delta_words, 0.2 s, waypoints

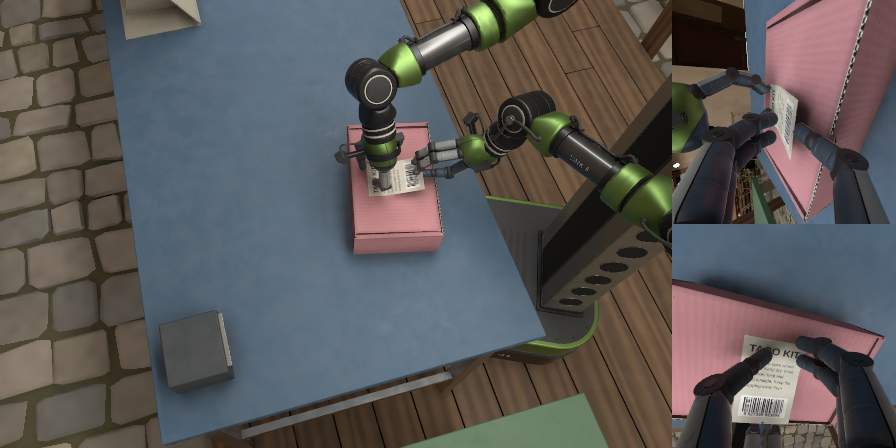R 75 1003 589, -5 99 12, -39 -13 91, 25, tips 0 -21 146, 12 21 146, -12 20 146. L 176 991 591, -87 49 -4, 49 87 2, 17, tips 0 18 147, 12 -15 147, -12 -15 147. Base. Camera 1105, 0 90 43, 100 0 0

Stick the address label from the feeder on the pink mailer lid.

R down 8 away 2 tipaway 1 open 12t500488503i500500500m500500500 L right 40 up 14 close 3t500498498i500500500m500500499 B500500500
